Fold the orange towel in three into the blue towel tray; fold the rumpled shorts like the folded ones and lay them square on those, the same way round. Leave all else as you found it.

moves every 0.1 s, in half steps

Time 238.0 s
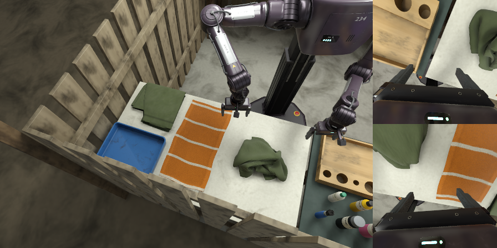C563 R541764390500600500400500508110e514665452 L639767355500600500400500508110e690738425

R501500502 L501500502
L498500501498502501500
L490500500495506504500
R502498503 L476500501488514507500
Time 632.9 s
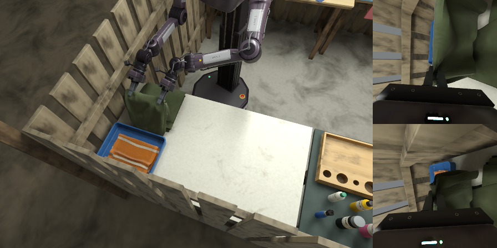C563 R403750420457551426518585549008e470724540 L443749405451551429519585549008e557697434

hold
hold
hold
hold
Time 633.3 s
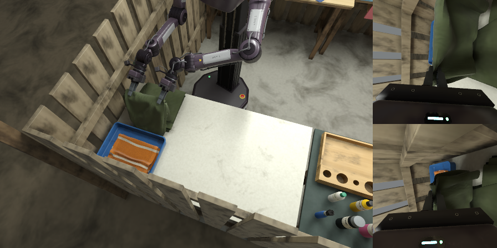C563 R403750420457551426518585549008e470724540 L443749405451551429519585549008e557697434

hold
hold
hold
hold
hold
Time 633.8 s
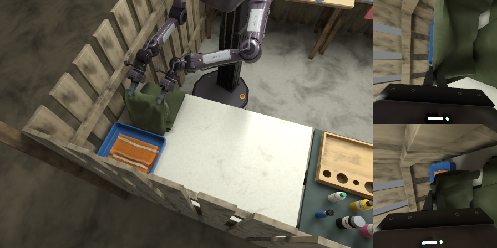C563 R403750420457551426518585549008e470724540 L443749405451551429519585549008e557697434

R503500508 L506500508
R506502513 L508502514
R508504519 L509506518
R507506522 L509506521
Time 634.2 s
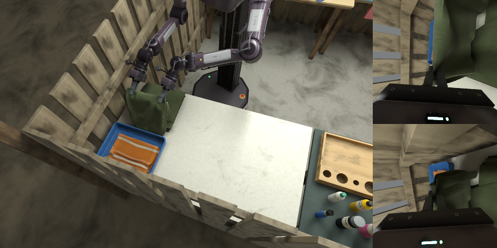C563 R404751423457551426518585548008e472726542 L444751408451551429519585549008e557697434

R507506522 L509506521
R509508524 L510508523
R508508527 L511510524
R509510528498500501500 L512510529498500501500
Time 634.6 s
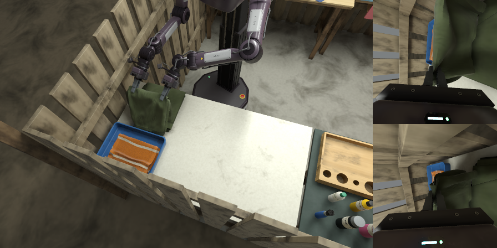C563 R406752428457551426518586548008e474728547 L446753413451551429519585549008e557697434

R511510530 L512510531e492490496
R510512533 L513512533497498500500e488490497
R512514534498500501500 L513514533
R512516534 L513516533498500501500
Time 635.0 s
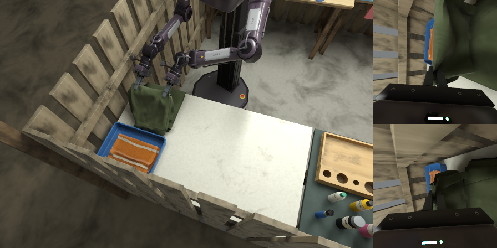C563 R408755435457550425518586548008e477730553 L449756419451550429518586548008e556695434

R510514533496502501500 L511512530
R509514531 L511514530497500500500
R508516529498500501500 L512516529
R509516528e504504528 L512514529
